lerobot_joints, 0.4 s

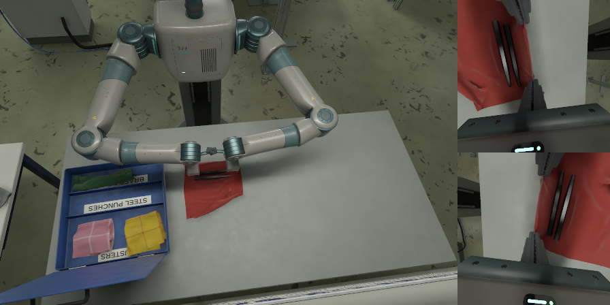R joints 79 25 -91 109 95 -90 -5, 459 -58 922, -28 -1 -96, 96 0 -28, 2. L joints 79 30 -91 113 95 -90 -7, 458 96 922, -27 -1 -96, -96 -1 27, 2. Torso joints 748. Base. Camera 980 -5 2045, -45 8 -89, 11 99 4
{"right_j1.pos": 79.4, "right_j2.pos": 24.7, "right_j3.pos": -90.8, "right_j4.pos": 109.4, "right_j5.pos": 95.3, "right_j6.pos": -90.1, "right_j7.pos": -5.3, "right_grip.pos": 1, "left_j1.pos": 79.5, "left_j2.pos": 30.2, "left_j3.pos": -90.8, "left_j4.pos": 112.8, "left_j5.pos": 94.7, "left_j6.pos": -89.6, "left_j7.pos": -7.1, "left_grip.pos": 1, "t1.pos": 747.7, "forward.pos": 0.0, "left.pos": 0.0, "turn_left.pos": 0.0}

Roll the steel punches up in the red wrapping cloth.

{"right_j1.pos": 78.1, "right_j2.pos": 21.1, "right_j3.pos": -89.0, "right_j4.pos": 91.6, "right_j5.pos": 107.7, "right_j6.pos": -97.3, "right_j7.pos": -18.4, "right_grip.pos": 0, "left_j1.pos": 78.7, "left_j2.pos": 26.3, "left_j3.pos": -89.6, "left_j4.pos": 95.2, "left_j5.pos": 107.6, "left_j6.pos": -96.6, "left_j7.pos": -19.8, "left_grip.pos": 0, "t1.pos": 747.3, "forward.pos": 0.0, "left.pos": 0.1, "turn_left.pos": 0.0}
